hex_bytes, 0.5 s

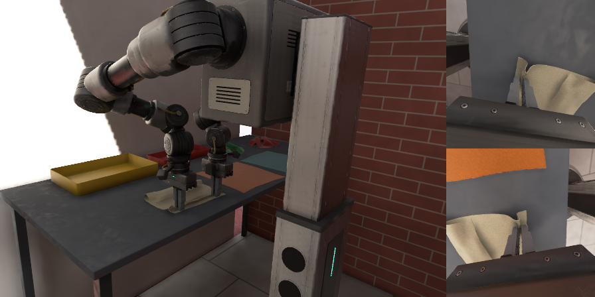R -8 435 1052, -1 100 -1, 77 0 -64, 7. L -122 435 929, 2 100 1, -76 1 65, 7. Base. Camera 448, 1 25 97, 100 -4 0

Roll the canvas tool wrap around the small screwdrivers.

7FE7C88007EF7F57FFEEC800830800807803801FBC800800800
